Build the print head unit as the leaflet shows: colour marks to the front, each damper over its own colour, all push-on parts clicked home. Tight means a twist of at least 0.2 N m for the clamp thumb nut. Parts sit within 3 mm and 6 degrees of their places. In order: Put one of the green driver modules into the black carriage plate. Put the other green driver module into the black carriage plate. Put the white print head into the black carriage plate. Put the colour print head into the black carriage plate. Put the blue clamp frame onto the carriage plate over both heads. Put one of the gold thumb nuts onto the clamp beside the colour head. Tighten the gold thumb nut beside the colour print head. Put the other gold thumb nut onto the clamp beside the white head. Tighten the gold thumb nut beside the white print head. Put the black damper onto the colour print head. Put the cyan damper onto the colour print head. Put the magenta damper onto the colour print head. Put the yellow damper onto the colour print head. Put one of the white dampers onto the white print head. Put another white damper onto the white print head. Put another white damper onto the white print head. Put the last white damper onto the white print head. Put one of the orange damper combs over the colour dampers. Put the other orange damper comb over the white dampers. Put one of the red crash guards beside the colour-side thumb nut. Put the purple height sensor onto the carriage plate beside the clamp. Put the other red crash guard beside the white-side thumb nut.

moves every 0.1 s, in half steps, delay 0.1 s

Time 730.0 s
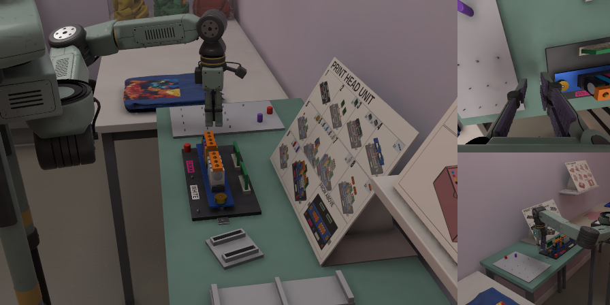C528 R496645570499600499497499400024e407598571

R577498571
R577498573
R577500573
R579500573
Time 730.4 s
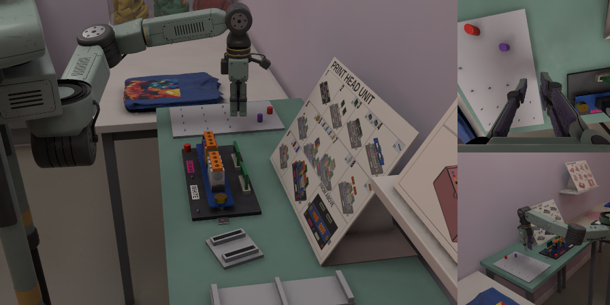C528 R512645585499600499497499400024e424599571

R574502568502502498500
R553514550
R531526529
R514520513
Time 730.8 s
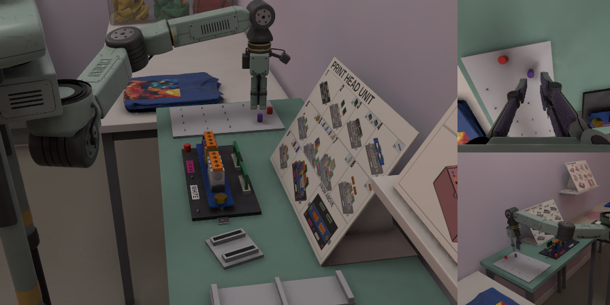C528 R524647596500600499497499400024e439601570

R503508505
hold
hold
R500514500
